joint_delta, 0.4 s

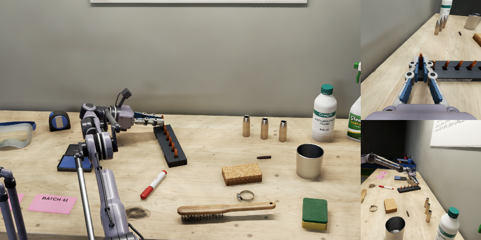R joints -21 72 111 -72 90 -90, 704 26 59, 34 -89 -30, -93 -36 -1, 8. Camera -910 -271 1045, 85 12 -52, 11 -99 -4

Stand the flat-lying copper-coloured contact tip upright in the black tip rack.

R500508501499500500492
